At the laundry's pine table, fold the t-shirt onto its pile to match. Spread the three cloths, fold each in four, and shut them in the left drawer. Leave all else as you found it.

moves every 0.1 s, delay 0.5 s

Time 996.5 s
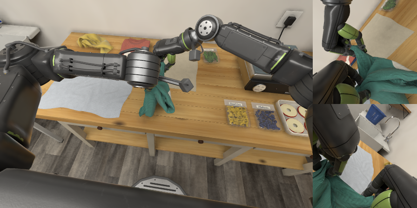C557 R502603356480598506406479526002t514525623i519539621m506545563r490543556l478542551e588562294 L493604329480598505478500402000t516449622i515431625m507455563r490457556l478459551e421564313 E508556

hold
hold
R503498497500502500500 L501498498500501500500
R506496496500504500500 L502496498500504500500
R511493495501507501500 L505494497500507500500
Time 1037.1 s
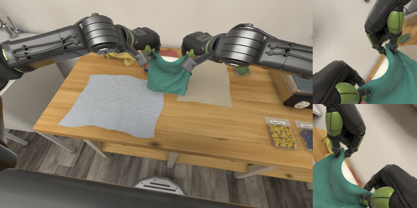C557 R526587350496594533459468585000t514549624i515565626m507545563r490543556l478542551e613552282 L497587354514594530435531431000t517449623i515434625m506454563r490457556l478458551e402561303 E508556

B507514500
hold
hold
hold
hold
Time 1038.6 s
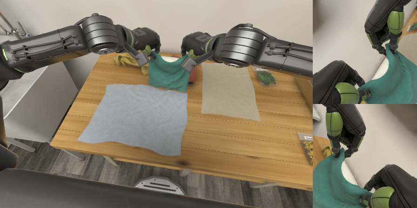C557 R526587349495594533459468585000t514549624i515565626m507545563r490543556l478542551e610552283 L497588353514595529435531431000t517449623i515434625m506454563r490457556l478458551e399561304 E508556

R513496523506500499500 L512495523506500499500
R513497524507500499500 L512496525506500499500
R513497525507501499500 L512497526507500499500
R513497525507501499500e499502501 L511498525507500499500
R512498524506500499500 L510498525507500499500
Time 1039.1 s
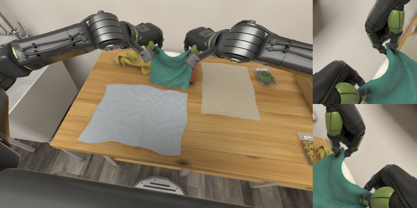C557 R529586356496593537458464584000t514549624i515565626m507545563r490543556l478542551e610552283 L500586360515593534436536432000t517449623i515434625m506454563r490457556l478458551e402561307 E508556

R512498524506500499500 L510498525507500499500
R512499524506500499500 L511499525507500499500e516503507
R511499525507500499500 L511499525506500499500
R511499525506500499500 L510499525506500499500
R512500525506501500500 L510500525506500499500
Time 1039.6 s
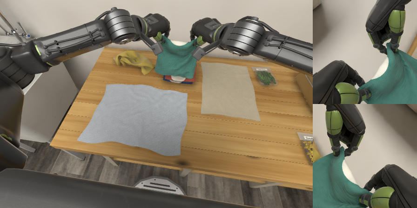C557 R536585370498588548458456579000t515549624i515565626m507545563r490543556l478542551e610554283 L506585375516588544436544437000t517449623i515434625m506454563r490457556l478458551e410564311 E508556

R511501525505501500500 L510501525505500499500
R511503524505501499500 L510502526505500498500
R511503525505500499500e489503509 L509503526506500498500
R510505524505500499500e488505509 L509505525505500499500
R510504524505501499500e486507510 L509505525505500499500
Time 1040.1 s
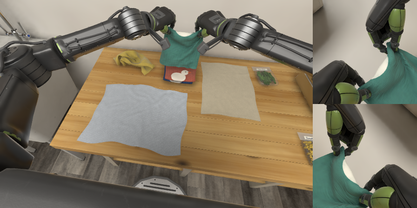C557 R542585385499582557457448574000t515549624i515565626m507545563r490543556l478542551e608557285 L512585389518582554436551443000t517449623i515434625m506454563r490457556l478458551e418565314 E508556

R510506525505501499500e484510510 L509506525505500499500
R510506524506501499500e483510511 L509508524505500499500
R508506521505501499500e483509510 L508506522505500499500
R507505517504500499500e484508509 L506505518504500499500
R504503512503500500500 L504503513503500500500
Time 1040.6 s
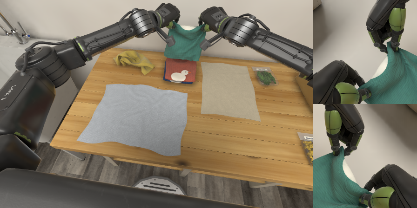C557 R548587399501577564457443570000t515549624i515565626m507545563r490543556l478542551e603559288 L518587404520577560437557448000t517449623i515433625m506454563r490457556l478458551e429568317 E508556

R503502508 L502501508502500500500
R501500503 L500500502
hold
L499499498
hold
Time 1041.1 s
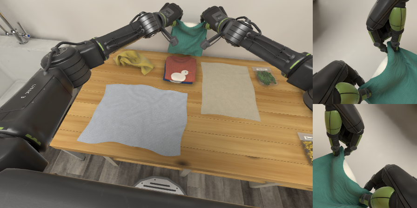C557 R553591411502572569457438566000t515550624i515566626m507545563r490543556l478542551e596564293 L523591416521572566437562452000t518449623i515433625m506454563r490457556l478458551e442569318 E508556

hold
hold
hold
R499498498
R499497499 L498498497
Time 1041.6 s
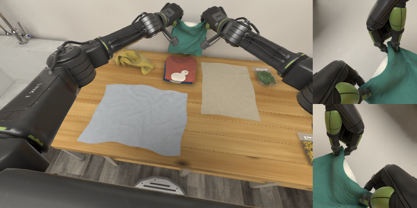C557 R553592413502571570457437565000t515550624i515566626m507545563r490543556l478542551e593564294 L524591418521571567437562453000t518448623i515433625m506454563r490457556l478458551e446568319 E508556

R499497499
hold
hold
hold
hold
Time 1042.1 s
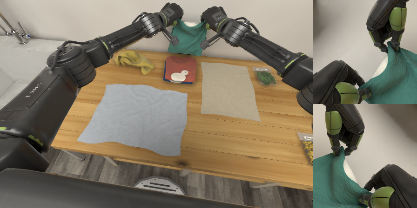C557 R553591413502571570457437565000t515550624i515566626m507545563r490543556l478542551e593564294 L523591418521571567437562453000t518449623i515433625m506454563r490457556l478458551e445568319 E508556

hold
hold
hold
hold
hold
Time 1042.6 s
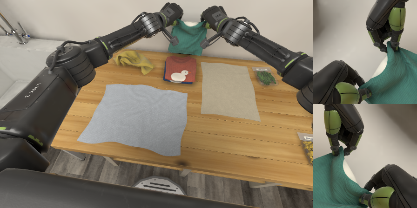C557 R553591413502571570457437565000t515550624i515566626m507545563r490543556l478542551e593564294 L523591418521571567437562453000t518449623i515433625m506454563r490457556l478458551e445568319 E508556

hold
hold
hold
hold
R499500502501500500500 L499501501
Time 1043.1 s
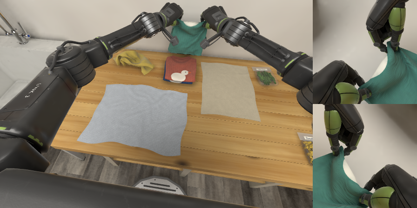C557 R553591413502571570457437565000t515550624i515566626m507545563r490543556l478542551e593564294 L523591418521571567437562453000t518449623i515433625m506454563r490457556l478458551e445568319 E508556

R499502506 L499503505501500500500
R498505510501499500500 L498505509
R499507513502499499500 L498507511502499499500
R499510511 L497509510
R498512507502500499500 L498513505502499500500
R498512499502500500500 L497512498502499500500
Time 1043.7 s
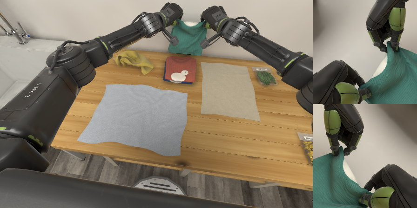C557 R553591414502571570457437565000t515550624i515566626m507545563r490543556l478542551e593564294 L523592419521571567437562453000t518448623i515433625m506454563r490457556l478458551e446568319 E508556

R497514492 L497516490
R497515486499500500500 L496515485499500500500
R495514483 L496513481499500500500
R496510481498500500500 L494510481499500500500
R496508481498500501500 L495508481498500501500
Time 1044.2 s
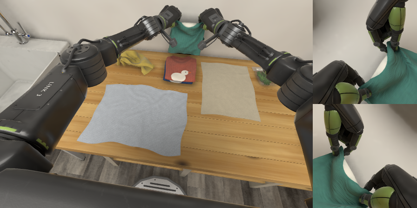C557 R553596420502569572456436563000t515550624i515566626m507545563r490543556l478542551e584567298 L523596425521569569438564455000t518448623i515433625m506454563r490457556l478458551e455567318 E508556

R496506481497500501500 L496506480497500501500
R496507480496500501500 L495505479496500500500
R496505480497500500500 L495505480496500500500
R496505479497500500500 L496505480496500501500
R496506480496500501500 L497506480496500501500
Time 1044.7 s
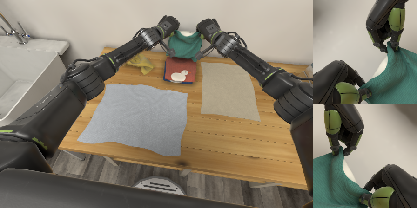C557 R551604414502570571456437564000t515550624i515566626m507545563r490543556l478542551e588576294 L521604418521570568438563454000t518448623i515433625m506454563r490457556l478458551e448580315 E508556

R497507481495500501500 L496507481496500501500
R497509482494500501500 L497508482495500501500e490501498
R497509483494500501500 L497509482494500500500e490499499
R497509483494500501500 L497509482494500500500e491500499
R496510483494499501500 L497510483494500501500e493502498
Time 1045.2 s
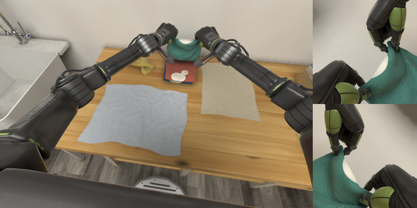C557 R549608404501574567456440567000t515550624i515566626m507545563r490543556l478542551e595580288 L519608408520575563437559449000t518449623i515433625m506454563r490457556l478458551e439586312 E508556

R497511483494500501500 L497511484494500501500
R498511484494500501500 L497511484494500501500
R497513485494500501500 L497512485493500501500
R498512486494500501500 L498513486493500501500
R498513486493500501500e502494501 L498513487493500501500
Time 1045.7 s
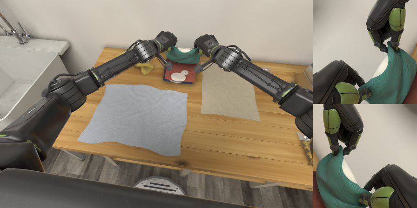C557 R548613395500581559458446573000t515550624i515566626m507545563r490543556l478542551e600580285 L518613399519580556437554444000t518449623i515433625m506454563r490457556l478458551e432588310 E508556

R498513487493500501500 L498513487493500501500
R498512489494500501500 L498512489494500501500
R498511491494500501500 L498511490495500501500
R498508493496500500500 L498508493496500501500
R499505495498500500500 L499505495
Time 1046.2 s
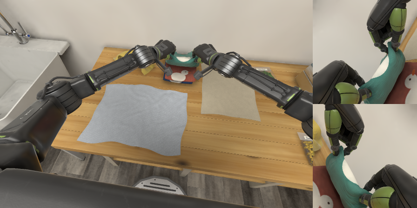C557 R546620387498587550458454578000t515549624i515565626m507545563r490543556l478542551e603580283 L516620391517587546436546438000t518449623i515433625m506454563r490457556l478458551e429590309 E508556

L499502497499500500500
R500499498499500500500
hold
hold
hold
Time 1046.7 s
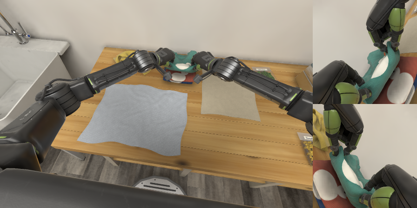C557 R545627382497591540459462583000t515549624i515565626m507545563r490543556l478542551e604578283 L516627386515592537435538434000t518449623i515433625m506454563r490457556l478458551e428591308 E508556

L500498499
hold
L500498500
R499499499 L500498500
L500498499
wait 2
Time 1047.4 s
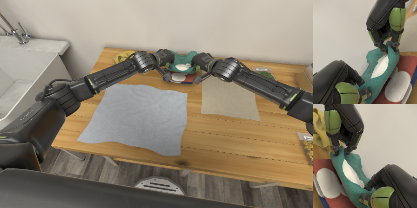C557 R545628381497592539459463583000t515549624i515565626m507545563r490543556l478542551e604578283 L516628385515592536435537433000t518449623i515433625m506454563r490457556l478458551e428591308 E508556

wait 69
R500500498 L499500498499500500500
R500502497499500500500 L499502497
R500505495 L499505495498500501500
R499507494498500500500 L499507494
R499509493497500501500 L499509493498500500500
R499510493497499501500 L498510492497500500500
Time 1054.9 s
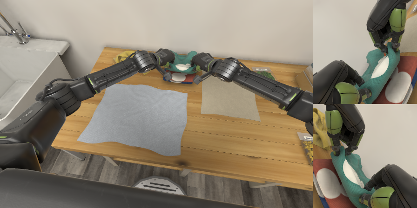C557 R545628381497592539459463583000t515549624i515565626m507545563r490543556l478542551e604578283 L516628385515592536435537433000t518449623i515433625m506454563r490457556l478458551e428591308 E508556

R500510493497499500500 L498509493497499500500
R500508494 L498507494498499500500
R500505495498500500500 L499505495498500500500
R499503496 L499504496
R500502497
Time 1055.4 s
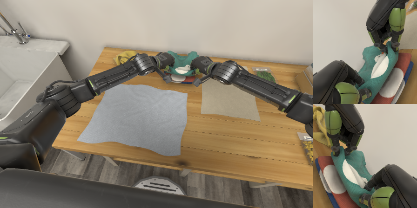C557 R545632379496593536459466585000t515549624i515565626m507545563r490543556l478542551e604579282 L515632383515593533435534432000t518449623i515434625m506454563r490457556l478458551e428592308 E508556

hold
hold
hold
Rt506535479i508460479m500499500r500500501l500500501 Lt502469480i508541480m500501501
Rt503511493i504477491m500500502r500499504l500500503 Lt499492494i504524491m500499503r500502503l501501503
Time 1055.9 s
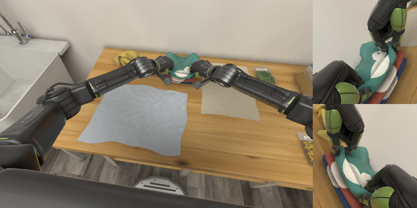C557 R545635377495594533458468585000t515549624i515565626m507545563r490543556l478542551e604580282 L515635381515594530435532431000t519448623i515433626m506454563r490457556l478458551e428593307 E508556

Rt501482501i501500499m500499506r500498508l501498507 Lt497517501i501502499m500503507r500501505
Rt500473501i500510500m500499506r500499506l500498504 Lt497528502i500492500m500501506r500502506l501502507
R500500499t499471500i499513501r500500502l500499502 Lt496531500i500489500
Rt499483499i499512500m500500502r500500502l500500502 Lt497528499i500490501m500500502r500500502l500501504
Rt500495499i500507500m499500505 Lt499510499i500494500m500500502r500500502
Rr500500502 Lt500499500m500500505r500500502l500500501
Rm500500503r500500502l500500501 Li500499500m500500504r500500502
Ri500500501r500499501 Lt501496501i500502500r500500502
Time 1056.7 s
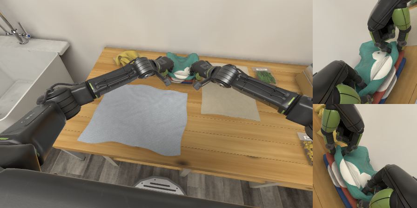C557 R545636376495594533458468585006t516534625i516567625m507544568r490541563l479540557e604580282 L515636381515594530435532431003t517463624i515432625m506457569r490459561l479460555e428593307 E508556

Ri500499500r500499501 Li500503500
Ri500498500 Lt500499500i500503500
Ri500498500
Ri500498500
Ri500498500
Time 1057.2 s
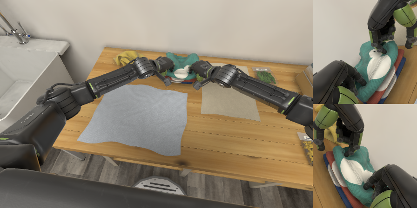C557 R545636376495594533458469585027t515519624i515578625m506544574r490541565l478540559e604580282 L515636381514594530435532431028t515483624i515422625m506456574r490459565l479461559e428593307 E508556

Ri500498500
Ri500498500
Ri500498500 L499500498
hold
L499499499
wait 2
R500495499i500499499 L499495499
R500489498 L499489498
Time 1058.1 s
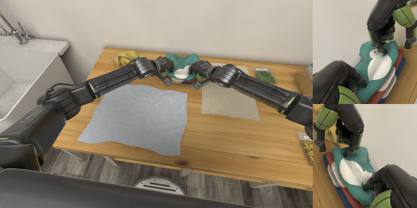C557 R545636376495594533458468585025t515519624i515574626m506544574r490540566l478540559e604580282 L515636381514594530435532431025t515481624i515425625m506457574r490459566l479461560e428593307 E508556

R500481497 L499481498
R500476497i500501500 L498476497
R500473496i500501501 L497472497
R501472495e507481501 L495472497500501500500
R504473493500499501500e510482497 L493473497499502499500
R507475491499499503500e511485494 L490475496499503498500
R511477489499499503500e513485491 L485477496499503498500
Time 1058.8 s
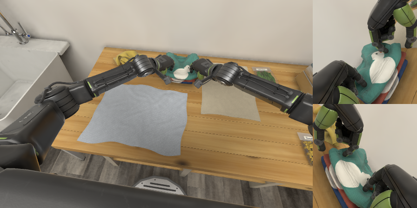C557 R545632376495594533458468585025t515519624i515573625m506544574r490540566l478540559e605578281 L515632380514594530435532431025t515481624i515425625m506457574r490459566l479461560e427592307 E508556

R514478487500498502500 L481478496499503498500
R518480484500498502500 L476479497499503498500
R521481483499499503500 L473479497499503497500e475484495
R524482481499499503500 L469481496498503497500
R525484480499498503500 L467484496498503498500
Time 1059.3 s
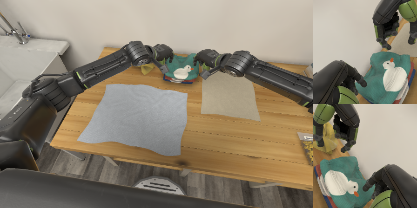C557 R547618374493594532458468585025t515519624i515574626m506544574r490540566l478540559e610570280 L512618379516594529434532432025t515481624i515425625m506457574r490459566l479461560e422586309 E508556

R525487480 L469487496499503498500
R522490482500499502500 L472490497499503498500
R517494486 L478494498
R511497491 L485496498
R505498495 L493498498
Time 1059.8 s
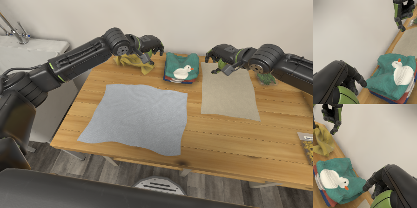C557 R558608366488594531458466584025t515519624i515574626m506544574r490540566l478540559e620562270 L499608378522594525432533435025t515481624i515425625m506457574r490459566l479461560e409578306 E508556

hold
hold
hold
L499499499
Lt515495501i500492500m500500502r500501501
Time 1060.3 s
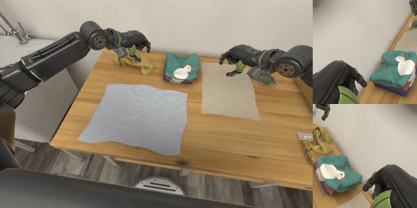C557 R568603358485594531458465584025t515519624i515574626m506544574r490540566l478540559e627559259 L486603377525594523430534437025t515481624i515425625m506457574r490459566l479461560e399575301 E508556

Lt541473493i500468496m498488532r499500517l500501506
Lt551452477i506448485m497445551r496473548l496492530
Lt534438461i508446474m498401527r493421545l487458543
Lt496438456i509468479m500406492r494403513l479424521
Lt485461471i506487489r496427482l486428494
Lt487484489i504494494m501485489l495460482
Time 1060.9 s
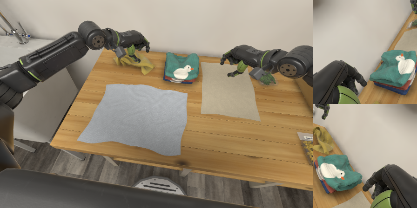C557 R569603358485594531458466584025t515519624i515574626m506544574r490540566l478540559e627559259 L485603377525594523430534437024t535473625i515413625m506456585r490461571l479461561e399575301 E508556

Lt494497499i502496496m501496495r500491491l501491493
Lt498499500r500497496l500496496
Rt515508501i500511500m500499504r500500501 Lr500498498
Rt540526494i501533495m498509530r499500517l501499507 Lm500499499l500498497
Rt550546478i506556481m497551551r496527548l497508531 Lt501500500l500499498
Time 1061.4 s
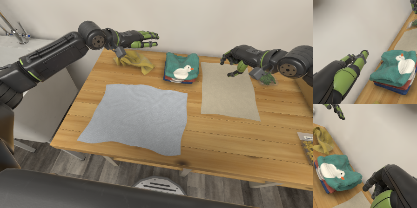C557 R569603358485594531458466584025t515519624i515574626m506544574r490540566l478540559e627559259 L485603377525594523430534437028t559398575i525360600m504349605r483361603l460384592e399575301 E508556

Rt535560462i510552475m498596530r493579545l487543544 Ll500500499
Rt501561456i508529482m500593497r494597513l478575522 Lt501500500
Rt486540470i505510492r496573482l484571493
Rt489515489i503505494m501516488l493538483
Rt492504499m500508492r500510490l502509493 Lt499500500
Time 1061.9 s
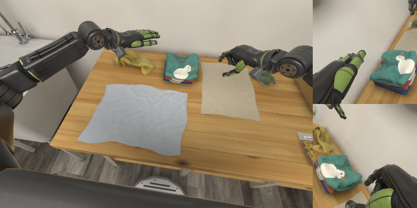C557 R569603358485594531458466584023t545535622i516598624m505546596r490539578l479538564e627559259 L485603377525594523430534437030t556396574i527357597m505347602r482355597l460378586e399575301 E508556

Ri501500499l502505495 L500499499t498499500
R498501502i500503496r500502498 L502501501
R496504506501501501500 L506504503501498499500t499500500
R493509511501503501500t500501499 L510509505501496499500
R491512515502505500500 L513512508502494499500t499500500
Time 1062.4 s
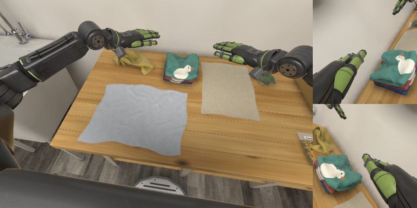C557 R569603358485594531458466584028t560602575i526641601m504648607r482642600l458619589e627559259 L485603377525594523430534437030t558397574i527357597m505347602r482355597l460377585e399575301 E508556

R488514519503507500500 L516514511502493498500
R488516521503507501500 L518517512502493498500
R487517521503507501500t501500500i500499500 L519517512502492499500
R487517521503507501500i501503496 L520517512503492499500t501500500
R486517521503507500500t499500500 L520517512503492498500
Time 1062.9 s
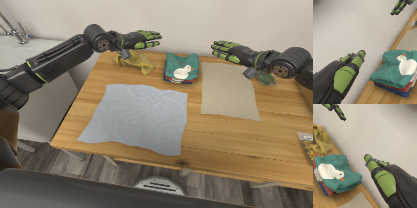C557 R566607363485593533461464585028t556604574i526641601m504653602r482645597l460623585e624562263 L489607380525593526434536434030t556396574i527357597m505347602r482355597l460377585e402578303 E508556

R487516521503507500500 L519518512503492498500
R487516521503507501500 L519517512503492499500
R487517522503507501500 L519517512502492499500
R486517522503507500500i500499500e473520517 L519517512502492498500
R486516521503507500500i500503496e472519516 L518517512503492498500
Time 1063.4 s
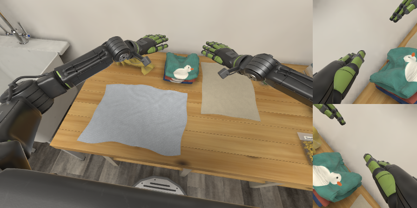C557 R559617374488592539473460587028t556604574i526640601m504653602r482645597l460623585e616573272 L500617387524592533445540427030t556396574i527357597m505347602r482355597l460377585e414587305 E508556

R488514518503507500500e473517513 L516516510503493499500
R490512515503506500500 L514512509502494499500
R492508511502504500500 L510509506501496499500
R495506506501502500500 L506505503501497500500
R498501502i500499500 L502502501
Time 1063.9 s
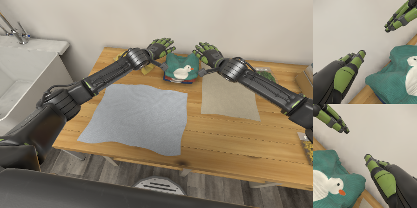C557 R553625386492590543483456588027t555604574i526639602m504653602r482645597l460623585e605583279 L509625394521590539457544421030t556396574i527357597m505347602r482355597l460377585e427594306 E508556

Ri500503496
R499498499
hold
hold
Ri500499500
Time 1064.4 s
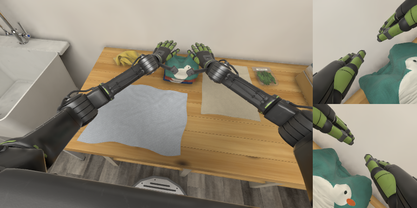C557 R549631392495588546491453588028t555604574i526641601m504653602r482645597l460623585e595589284 L515631398519588542464547419030t556396574i527357597m505347602r482355597l460377585e439599305 E508556

Ri501503496
R500498500 L500498498
hold
Ri500503496
hold
Ri500499500
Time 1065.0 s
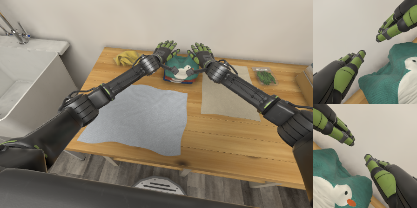C557 R549631393495588547490453588028t555604574i526640601m504653602r482645597l460623585e594590284 L515631398519588543464547419030t556396574i527357597m505347602r482355597l460377585e440600305 E508556

R499500499i500503496 L500500500
R499501500 L500501500
R499504501 L501503501
R498506501500501500500 L502506502
R497508502 L502508503500499500500
R498510502i500499500 L503509503
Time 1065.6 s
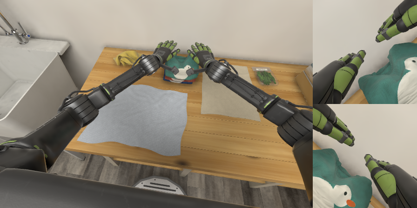C557 R549631393495588547490453588027t555604574i526639602m504653602r482645597l460623585e594589284 L515631398519588543464547419030t556396574i527357597m505347602r482355597l460377585e440600305 E508556

R498511502499501500500i501503496 L502511502499499500500
R498511501 L502512501
R498511501 L501511501
R499511500 L500511500500499500500
R500511499i500499500 L499511499
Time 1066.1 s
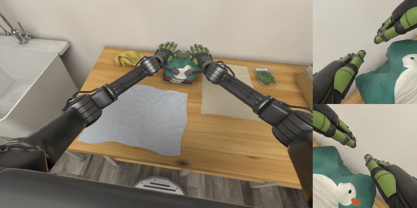C557 R548634394495588547491453588028t555604574i526641600m504653602r482645597l460623585e592591285 L516635399519588543464547419030t556396574i527357597m505347602r482355597l460377585e443600305 E508556

R499511498i500503497 L499512498
R500512499 L499511499
R500512499 L500511499
R499511499i500500499 L500511499
R499509499i500500499 L499510498
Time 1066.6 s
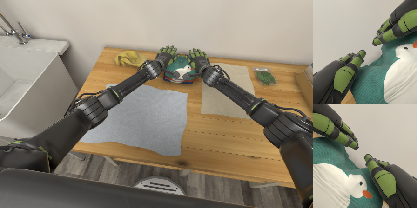C557 R548641395496589546492454589028t555604574i527641600m504653602r482645597l460623585e588594285 L517641400518589542465546418030t556396574i527357597m505347602r482355597l460377585e447601304 E508556

R499507499i500500499 L499507498
R500505498i500503496 L499505499t499500500
Ri501504495
R500501499t500500501i500500499
Ri500501498
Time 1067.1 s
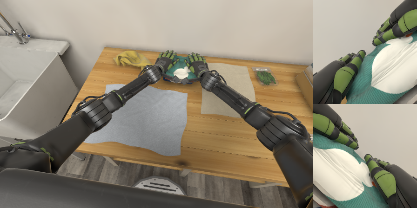C557 R548648395496589546492454588028t555604574i526641600m504653602r482645597l460623585e584597284 L517648401518589542465546418030t556396574i527357597m505347602r482355597l460377585e450602303 E508556

Ri500501497
Ri500501496 Lt501500500
Rt501500500i501505491
Ri501504492
Rt499500500i500501499
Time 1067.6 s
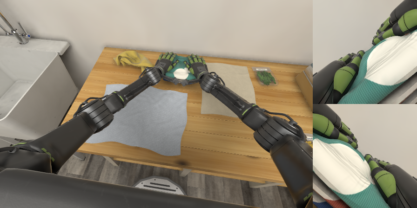C557 R548650395496589546492454588028t556604574i526641600m504653602r482645597l460623585e583598284 L517650401518589542465546418029t555396574i527357597m505347602r482355597l460377585e452603302 E508556

hold
Ri499497505m501500500
Rt501500500
Ri500500501
hold
